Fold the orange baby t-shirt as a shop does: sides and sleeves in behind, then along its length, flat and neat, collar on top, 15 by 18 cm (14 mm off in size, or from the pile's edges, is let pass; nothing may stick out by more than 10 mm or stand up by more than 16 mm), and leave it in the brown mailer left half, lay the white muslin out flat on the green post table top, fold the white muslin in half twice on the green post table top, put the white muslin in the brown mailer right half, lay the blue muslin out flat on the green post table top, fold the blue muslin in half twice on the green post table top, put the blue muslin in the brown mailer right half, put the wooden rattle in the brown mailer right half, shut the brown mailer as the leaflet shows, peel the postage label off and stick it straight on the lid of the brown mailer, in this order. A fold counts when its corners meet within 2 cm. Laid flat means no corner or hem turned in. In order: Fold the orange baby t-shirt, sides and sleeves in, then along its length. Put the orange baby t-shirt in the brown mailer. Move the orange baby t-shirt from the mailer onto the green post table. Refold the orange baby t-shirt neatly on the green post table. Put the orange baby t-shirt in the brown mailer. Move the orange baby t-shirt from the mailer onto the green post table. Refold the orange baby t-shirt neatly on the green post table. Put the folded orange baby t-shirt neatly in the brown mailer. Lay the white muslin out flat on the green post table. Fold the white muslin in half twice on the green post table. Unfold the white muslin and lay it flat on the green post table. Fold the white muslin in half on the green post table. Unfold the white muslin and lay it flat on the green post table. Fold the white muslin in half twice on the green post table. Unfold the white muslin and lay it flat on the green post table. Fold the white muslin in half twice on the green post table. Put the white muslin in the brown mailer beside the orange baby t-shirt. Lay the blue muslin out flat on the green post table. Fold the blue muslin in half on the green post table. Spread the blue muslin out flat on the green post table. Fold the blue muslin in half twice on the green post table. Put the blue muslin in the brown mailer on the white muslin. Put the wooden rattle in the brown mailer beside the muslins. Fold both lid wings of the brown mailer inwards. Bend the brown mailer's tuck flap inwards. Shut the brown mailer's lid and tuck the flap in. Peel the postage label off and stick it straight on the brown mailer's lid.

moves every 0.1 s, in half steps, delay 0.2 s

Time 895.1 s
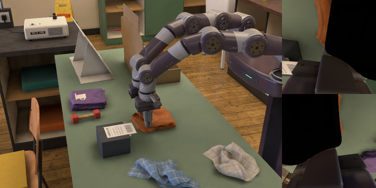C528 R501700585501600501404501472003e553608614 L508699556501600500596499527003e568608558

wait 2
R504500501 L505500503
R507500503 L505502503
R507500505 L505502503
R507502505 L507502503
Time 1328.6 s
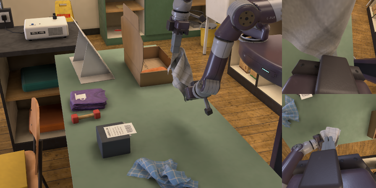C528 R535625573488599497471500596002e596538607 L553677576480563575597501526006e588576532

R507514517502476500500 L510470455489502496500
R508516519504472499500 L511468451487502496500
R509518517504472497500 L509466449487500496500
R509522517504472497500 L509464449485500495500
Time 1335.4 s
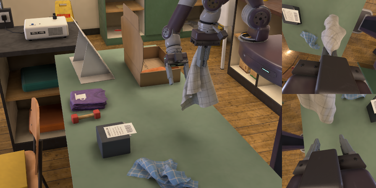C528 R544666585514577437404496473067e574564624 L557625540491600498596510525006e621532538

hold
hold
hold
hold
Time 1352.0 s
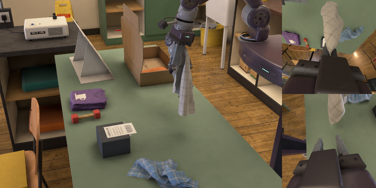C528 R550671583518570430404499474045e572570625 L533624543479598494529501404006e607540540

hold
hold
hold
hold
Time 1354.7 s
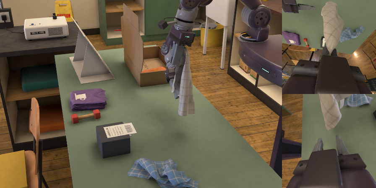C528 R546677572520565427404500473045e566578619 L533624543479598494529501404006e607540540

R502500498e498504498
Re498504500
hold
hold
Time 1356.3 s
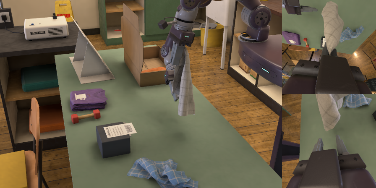C528 R545678571520565426404499474045e565579618 L533624543479598494529501404006e607540541

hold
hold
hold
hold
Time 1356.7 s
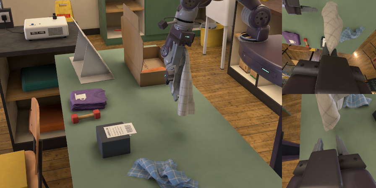C528 R545678571520565426404499474045e565579618 L532624543479598495529501404006e607540540

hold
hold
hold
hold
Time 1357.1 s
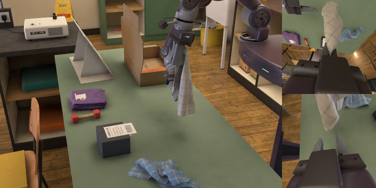C528 R545678571520565426404499474045e565579618 L532624543479598494529501404006e607540540

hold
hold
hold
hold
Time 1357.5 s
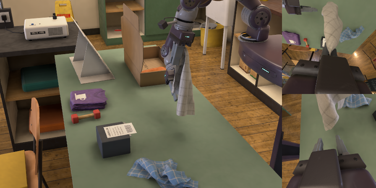C528 R545678571520565426404499474045e565579618 L533624543479598494529501404006e607540540

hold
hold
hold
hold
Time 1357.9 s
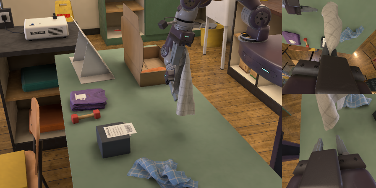C528 R545678571520565426404499474045e565579618 L533624543479598494529501404006e607540540

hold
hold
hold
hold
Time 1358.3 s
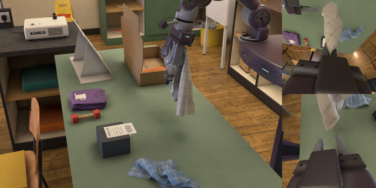C528 R545678571520565426404499474045e565579618 L533624543479598494529501404006e607540540

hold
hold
R505502495498500500497
R510506488
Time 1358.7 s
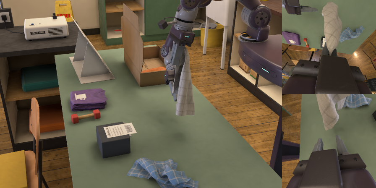C528 R545678571520565426404499474045e565579618 L533624543479598494529501404006e607540540

R513508481
R514510477500500500495
R516514475498500498500
R515516473
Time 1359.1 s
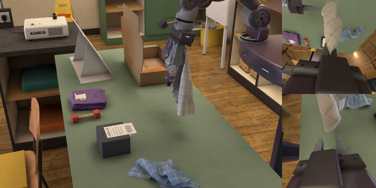C528 R547679568520564426404499473037e566581616 L533624543479598494529501404006e607540541

R515516471498500500500
R515516471
R513514471498500500500
R509510474
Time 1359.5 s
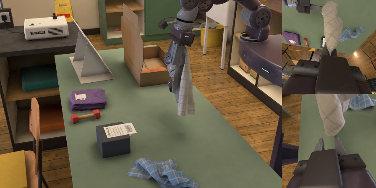C528 R550683561521563425404500473037e566584611 L532624543479598494529501404006e607540541

R508508478
R505506485498502500500
R505502493
hold
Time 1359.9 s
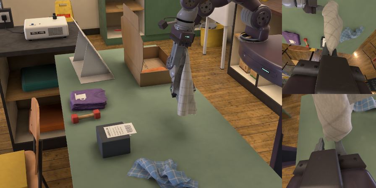C528 R552686556521562424404499473037e566587608 L533624543479598494529501404006e607540541

hold
hold
hold
hold
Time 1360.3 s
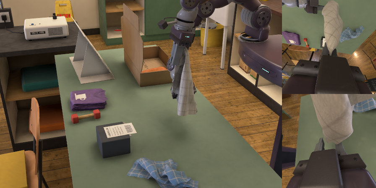C528 R552686556520562424403499474037e566587608 L533624543479598494529501404006e607540541

hold
hold
hold
hold
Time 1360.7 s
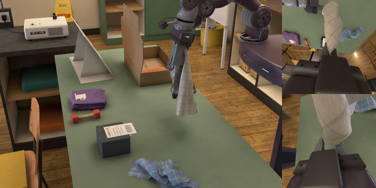C528 R552686556520562424403499474037e566587608 L533624543479598494529501404006e607540540

hold
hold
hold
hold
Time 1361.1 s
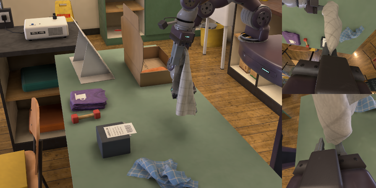C528 R552686556520562424403499474037e566587608 L533624543479598495529501404006e607540540

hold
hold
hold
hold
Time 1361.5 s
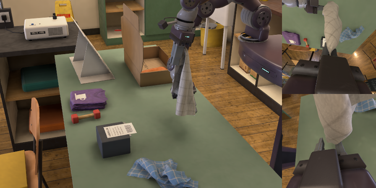C528 R552686556520562424403499474037e566587608 L533624543479598494529501404006e607540540

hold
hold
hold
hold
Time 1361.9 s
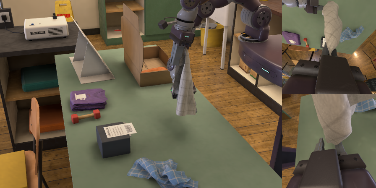C528 R552686556520562424403499474037e566587608 L533624543479598494529501404006e607540540

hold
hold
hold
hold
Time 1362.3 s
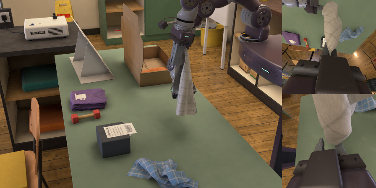C528 R552686556520562424403499474037e566587608 L533624543479598494529501404006e607540540

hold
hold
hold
R502500500500500500490
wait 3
R502498500500500500491
hold
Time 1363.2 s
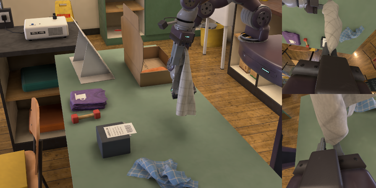C528 R552686555520562424403499474027e566587608 L532624543479598495529501404006e607540540

hold
hold
R504498499500500500491
hold
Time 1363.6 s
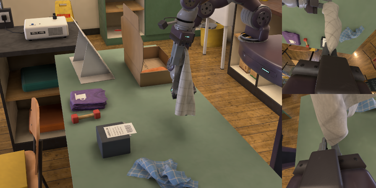C528 R552686555520562424403500474018e566587608 L533624543479598494529501404006e607540540

hold
hold
R502498502500500500495
hold
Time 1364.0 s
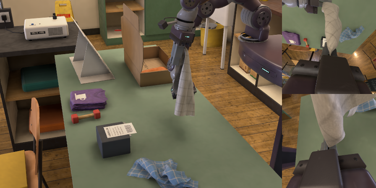C528 R552686555520562424403500474007e566587608 L533624543479598494529501404006e607540541

R502500500
hold
hold
hold
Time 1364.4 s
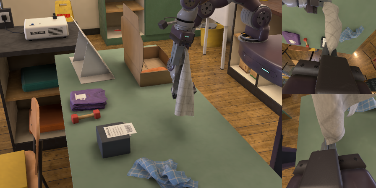C528 R552687555520562424403500474006e566588608 L533624543479598494529501404006e607540540

hold
hold
hold
hold
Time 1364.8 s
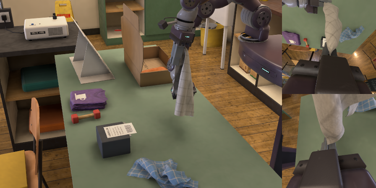C528 R552687555520562424403500474006e566588608 L533624543479598494529501404006e607540541

hold
hold
hold
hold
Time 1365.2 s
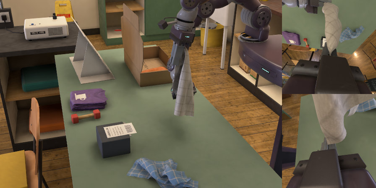C528 R552687555520562424403500474006e566588608 L533624543479598494529501404006e607540540

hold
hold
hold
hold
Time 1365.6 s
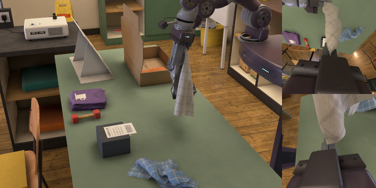C528 R552687555520562424403500474006e566588608 L533624543479598494529501404006e607540540

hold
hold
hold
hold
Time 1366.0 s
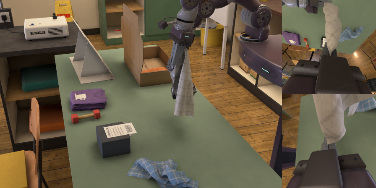C528 R552687555520562424403500474006e566588608 L533624543479598494529501404006e607540540

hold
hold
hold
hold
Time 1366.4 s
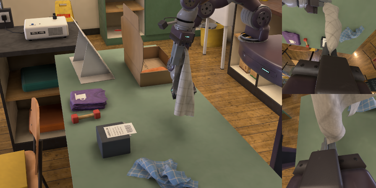C528 R552687555520562424403500474006e566588608 L533624543479598494529501404006e607540540

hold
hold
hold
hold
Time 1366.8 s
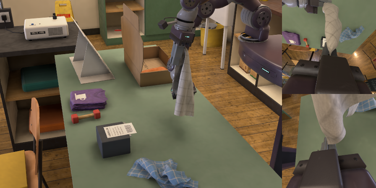C528 R552687555520562424403500474006e566588608 L533624543479598494529501404006e607540540

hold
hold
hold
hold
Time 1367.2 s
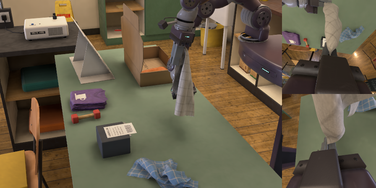C528 R552687555520562424403500474006e566588608 L533624543479598494529501404006e607540540

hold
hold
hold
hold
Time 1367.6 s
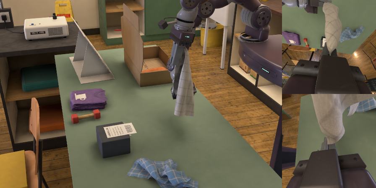C528 R552687555520562424403500474006e566588608 L533624543479598494529501404006e607540540

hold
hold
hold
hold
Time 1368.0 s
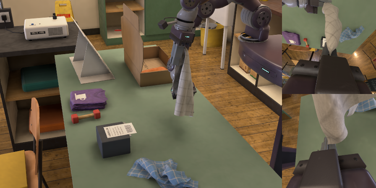C528 R552687555520562424403500474006e566588608 L533624543479598494529501404006e607540540

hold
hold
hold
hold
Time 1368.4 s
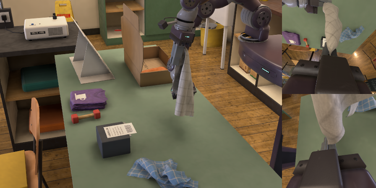C528 R552687555520562424403500474006e566588608 L533624543479598494529501404006e607540540

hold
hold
R502498500500500500510
R502498500500500500506
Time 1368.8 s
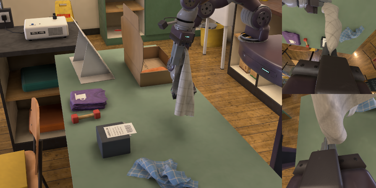C528 R552687555520562424403500474006e566588608 L533624543479598494529501404006e607540540

hold
hold
R504498499500500502512
R504496499
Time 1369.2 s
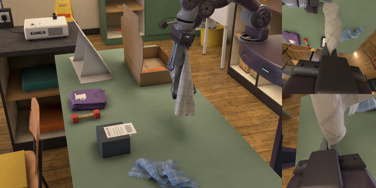C528 R552687555520562424403500474012e566588608 L533624543479598495529501404006e607540540

hold
hold
R502500502
R502504502
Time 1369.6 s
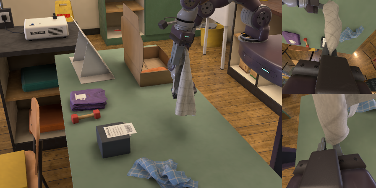C528 R553686555520562424403499474024e567587608 L533624543479598494529501404006e607540540

R502506502
R502506500500500500503
R502508500500500500504
R502508502
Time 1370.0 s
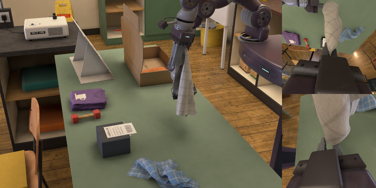C528 R553688556520562424403499474025e566588608 L533624543479598494529501404006e607540541

R502506502
hold
hold
hold
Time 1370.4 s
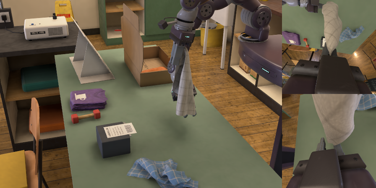C528 R553689556520562424404499474028e566590608 L533624543479598494529501404006e607540540

hold
hold
hold
hold
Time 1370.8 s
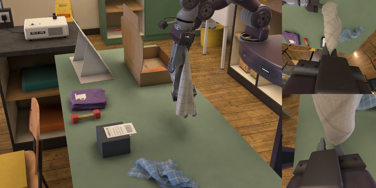C528 R553689556520562424404499474028e566590608 L533624543479598494529501404006e607540540

hold
hold
hold
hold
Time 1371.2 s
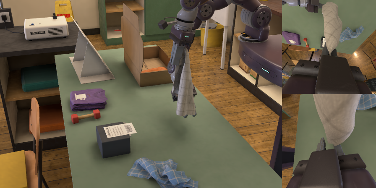C528 R553689556520562424404499474028e566590608 L533624543479598494529501404006e607540540

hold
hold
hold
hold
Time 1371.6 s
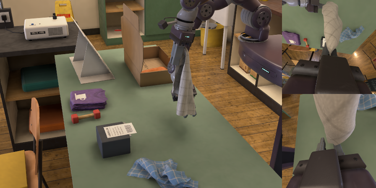C528 R553689556520562424404499474028e566590608 L533624543479598494529501404006e607540541

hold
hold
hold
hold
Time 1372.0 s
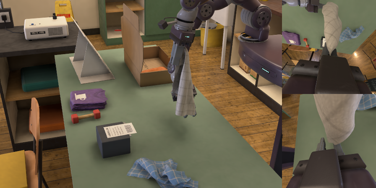C528 R553689556520562424404499474028e566590608 L533624543479598494529501404006e607540541

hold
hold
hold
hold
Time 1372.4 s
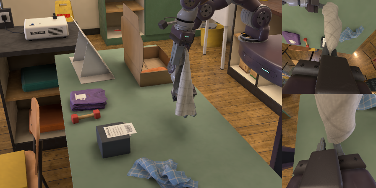C528 R553689556520562424404499474028e566590608 L533624543479598494529501404006e607540541

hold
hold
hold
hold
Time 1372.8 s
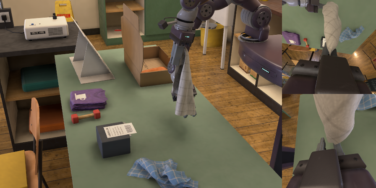C528 R553689556520562424404499474028e566590608 L533624543479598494529501404006e607540541

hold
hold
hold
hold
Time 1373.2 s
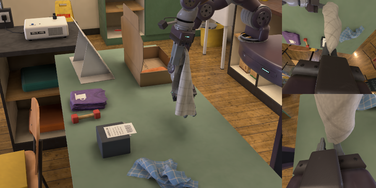C528 R553689556520562424404499474028e566590608 L533624543479598494529501404006e607540540

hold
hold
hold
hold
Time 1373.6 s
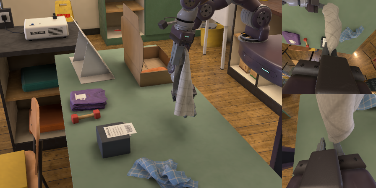C528 R553689556520562424404499474028e566590608 L533624543479598494529501404006e607540541

R501496504
R500492508500500500497
R500492508
R499492506
